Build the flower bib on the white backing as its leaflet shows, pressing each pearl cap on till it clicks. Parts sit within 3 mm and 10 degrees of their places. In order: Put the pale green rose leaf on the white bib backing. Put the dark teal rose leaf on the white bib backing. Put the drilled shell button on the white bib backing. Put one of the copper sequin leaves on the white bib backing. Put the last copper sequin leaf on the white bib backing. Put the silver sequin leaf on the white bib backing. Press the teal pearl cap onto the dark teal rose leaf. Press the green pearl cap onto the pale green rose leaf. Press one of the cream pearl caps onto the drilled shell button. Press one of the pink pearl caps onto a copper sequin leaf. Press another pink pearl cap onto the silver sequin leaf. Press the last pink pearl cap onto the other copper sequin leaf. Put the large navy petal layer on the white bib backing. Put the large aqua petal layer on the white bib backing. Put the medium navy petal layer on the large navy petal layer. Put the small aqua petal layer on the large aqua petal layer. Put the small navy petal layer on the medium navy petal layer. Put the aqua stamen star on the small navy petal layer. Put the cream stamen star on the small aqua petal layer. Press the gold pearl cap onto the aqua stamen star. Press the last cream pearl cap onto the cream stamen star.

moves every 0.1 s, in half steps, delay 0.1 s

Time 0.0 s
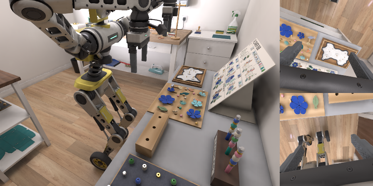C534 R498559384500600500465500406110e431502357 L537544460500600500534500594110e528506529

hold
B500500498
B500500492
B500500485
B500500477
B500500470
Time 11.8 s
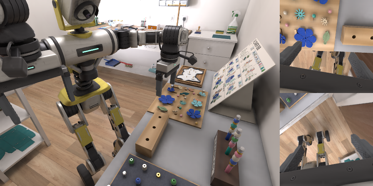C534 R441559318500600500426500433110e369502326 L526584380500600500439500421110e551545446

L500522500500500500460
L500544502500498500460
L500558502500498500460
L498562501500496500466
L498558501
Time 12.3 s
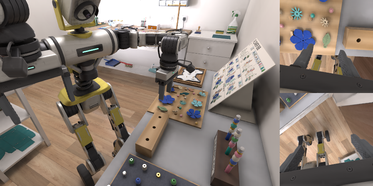C534 R441559318500600500426500433110e369502326 L526594380500600500440500420045e551549447

L498548501500498500500
L498536501
L500526500
L500512500
L500504500
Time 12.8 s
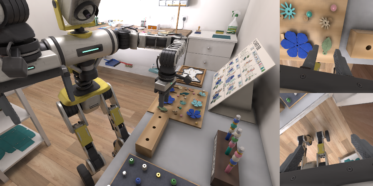C534 R441559318500600500426500433110e369502326 L525605380500600500441500419037e551554448

hold
hold
L500512500500498500500
L500522500
L500526500
L500522498
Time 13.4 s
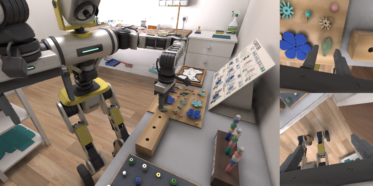C534 R441559318500600500426500433110e369502326 L525607380500600500442500419037e551556448

L498518500
L500512500
hold
hold
L500500500500500500483
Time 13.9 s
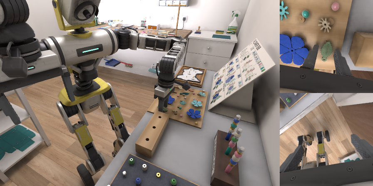C534 R441559318500600500426500433110e369502326 L525612380500600500442500419037e551557448

hold
hold
hold
hold
L498496500
L500488500500500500490
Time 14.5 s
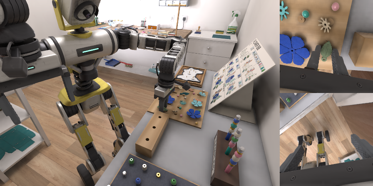C534 R441559318500600500426500433110e369502326 L525612380500600500442500419027e551557448

L500478500
L500472500
L500474500
L500480500
L500488500
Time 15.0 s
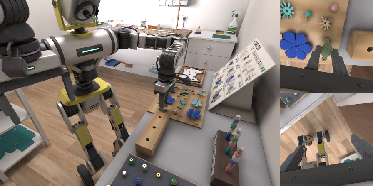C534 R441559318500600500426500433110e369502326 L525606380500600500442500419026e551555448

hold
hold
hold
L509488514500506500500
L521476534500516500500
L538480556500526500500
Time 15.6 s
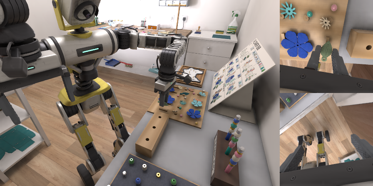C534 R441559318500600500426500433110e369502326 L526604381500600500440500420026e551554449

L548492575500536500500
L552498584500544500500
L554500585500550500500
L554502585502552500500
L554502585502556500500
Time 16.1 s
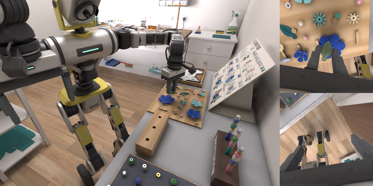C534 R441559318500600500426500433110e369502326 L539601401500600499416500446026e549552473

L554500585500558500500
L554500583500558500500
L554500583500558500500
L556500585500556500500
L556500585500554500500
